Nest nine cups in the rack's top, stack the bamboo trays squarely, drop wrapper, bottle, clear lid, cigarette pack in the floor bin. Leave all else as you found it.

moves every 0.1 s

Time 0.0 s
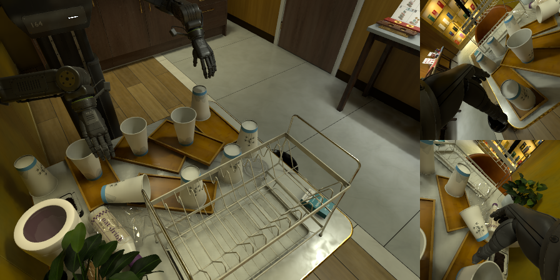C545 R423642387500600500552500414081t513490603i518589604m503590605r489590602l476588586e334603405 L491637482500600500449500586081t513510603i518411604m503411605r489410602l476412586e451602571

R499499500 L499499500
B500502500
B501508499
L499499501 B502517497
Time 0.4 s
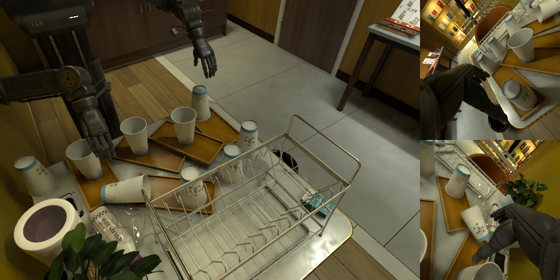C545 R424642387500600500551500414081t513490603i518589604m503590605r489590602l476588586e335603406 L492636482500600500449500586081t513510603i518411604m503411605r489410602l476412586e452602571

B503525495
B504533494
B505540494
B505546493
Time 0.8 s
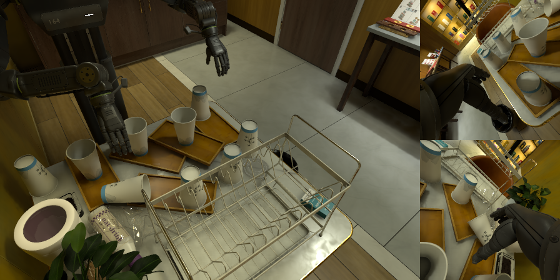C545 R436642393500600500550500413081t513490603i518589604m503590605r489590602l476588586e346603411 L506636486500600500450500587081t513510603i518411604m503411605r489410602l476412586e466602575

B506551491
B507556490
B507559490
R500500501 B507561490
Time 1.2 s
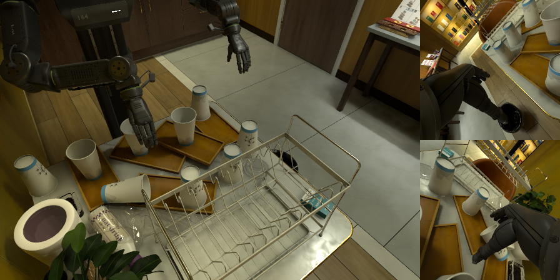C545 R455642400500600500547500412081t513490603i518589604m503590605r489590602l476588586e365603421 L528636492500600500453500588081t513510603i518411604m503411605r489410602l476412586e489602581

B507562490
B508562489
B507561490
B507558490
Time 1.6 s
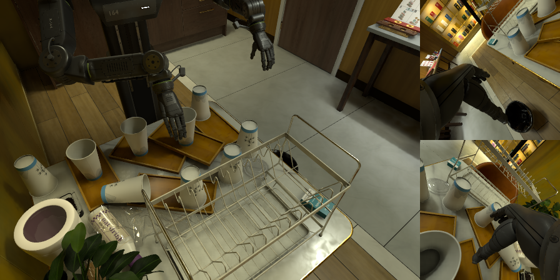C545 R477642408500600500545500410081t513490603i518589604m503590605r489590602l476588586e387603432 L552637497499600500456500590081t513510603i518411604m503411605r489410602l476412586e516602588

B506554491
B506550491
B505544493
B505538494
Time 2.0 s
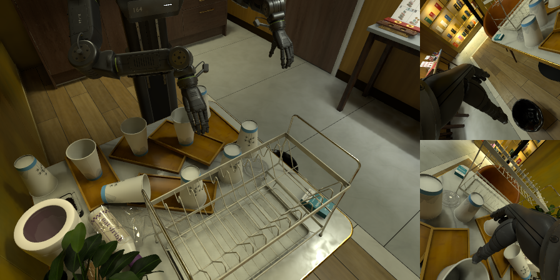C545 R493642414500600500542500409081t513490603i518589604m503590605r489590602l476588586e405603440 L571637501499600500458500591081t513510603i518411604m503411605r489410602l476412586e538602593

B504530495
B503523496
R497499500 B501514497
B500506499
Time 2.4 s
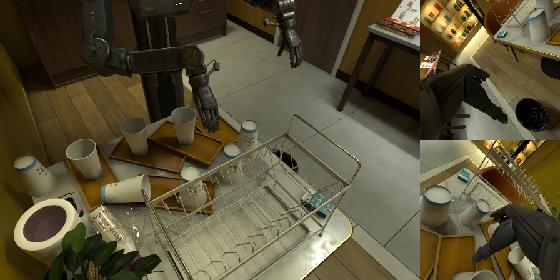C545 R500642416500600500541500409081t513490603i518589604m503590605r489590602l476588586e413603444 L579637502499600500459500591081t513510603i518411604m503411605r489410602l476412586e549602595

hold
hold
hold
hold
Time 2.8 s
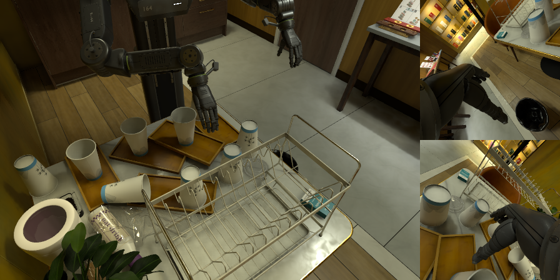C545 R500642416500600500541500409081t513490603i518589604m503590605r489590602l476588586e414603444 L578636502500600500459500591081t513510603i518411604m503411605r489410602l476412586e549602595

hold
hold
hold
hold
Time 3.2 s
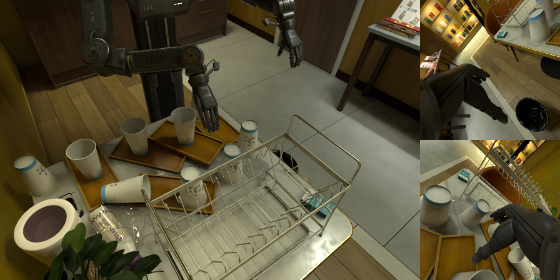C545 R500642416500600500541500409081t513490603i518589604m503590605r489590602l476588586e414603444 L579636502500600500459500591081t513510603i518411604m503411605r489410602l476412586e549602595

hold
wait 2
R500499502501500499500
R503500505503500497500
R508500511508501494500e502498499
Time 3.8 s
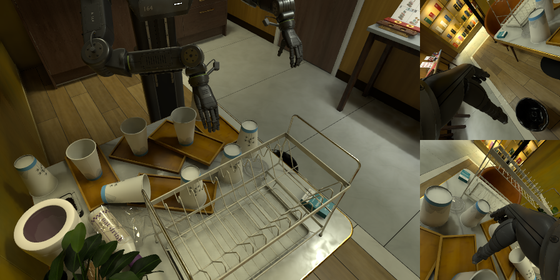C545 R500642416501600501541501409081t513490603i518589604m503590605r489590602l476588586e414603444 L579636502500600500459500591081t513510603i518411604m503411605r489410602l476412586e549602595

R514500517513502490500e503496498
R520499524518503486500e503495497
R525497532524505482500e504495498
R530492538531507479500e504494497
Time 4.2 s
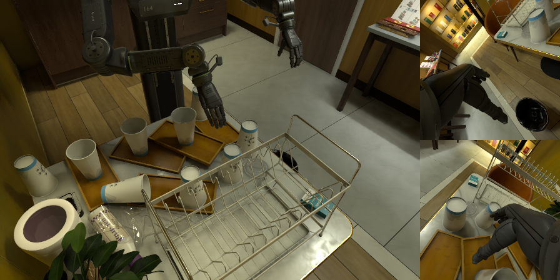C545 R507642424515597520539513409081t513490603i518589604m503590605r489590602l476588586e415602443 L579636502500600500459500591081t513510603i518411604m503411605r489410602l476412586e549602595

R533484544537509477500e505492497
R536476547544512476500e506491496
R538466549550516475500e507491496
R539455547557520476500e507490496
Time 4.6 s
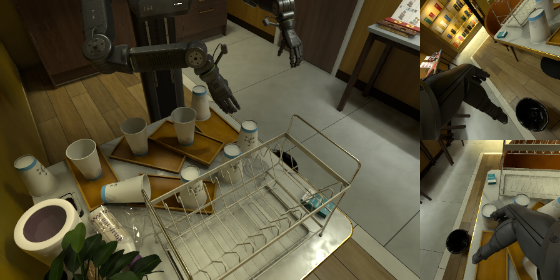C545 R521635441544569557535545418081t513490603i518589604m503590605r489590602l476588586e417599442 L579636502500600500459500591081t513510603i518411604m503411605r489410602l476412586e549602595

R538444541564523477500e507489496
R536435532570526480500e508488496
R533429519575528483500e508488496
R531426504580530487500e508488496
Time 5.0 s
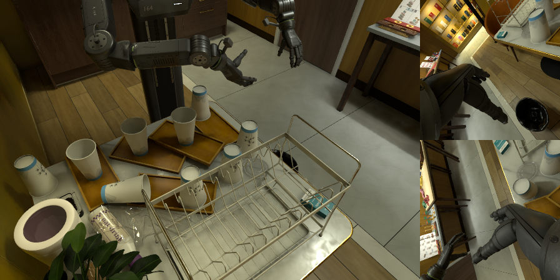C545 R535612454573502568533586462081t513490603i518589604m503590605r489590602l476588586e419595440 L579636502500600500459500591081t513510603i518411604m503411605r489410602l476412586e549602595

R527429487585531491500e509488497
R524436472588531494500e509487497
R520447460590531497500e509487497
R515462451591531500500e509487497
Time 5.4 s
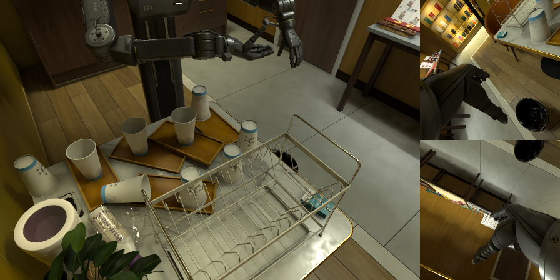C545 R545588445587452509541582541081t513490603i518589604m503590605r489590602l476588586e422590439 L579636502500600500459500591081t513510603i518411604m503411605r489410602l476412586e549602595

R510479446591530502500e508488498
R505495446590529503500e508487498
R501509451588529504500e508487498
R497521459584529505500
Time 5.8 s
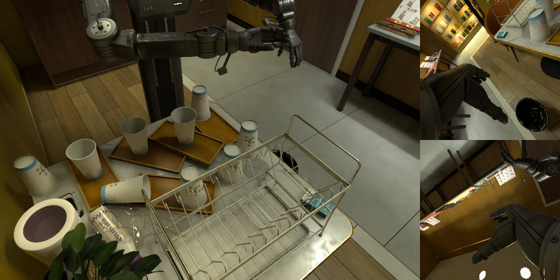C545 R548585424579486440562513577081t513490603i518589604m503590605r489590602l476588586e425585438 L579636502500600500459500591081t513510603i518411604m503411605r489410602l476412586e549602595

R493530469580529506500
R489535479575528508500
R486536489570527508500e507488499
R485535499563526509500e506487499
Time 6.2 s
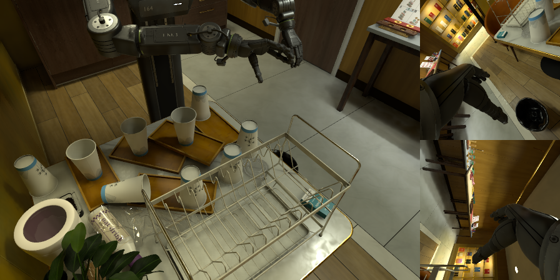C545 R545599415554554435584462539081t513490603i518589604m503590605r489590602l476588586e427582438 L579636502500600500459500591081t513510603i518411604m503411605r489410602l476412586e549602595

R485532506556524509500e506487499
R485528511549522509500e506488499
R486522513541519509500e505491500
R487517514534516508500e504492500
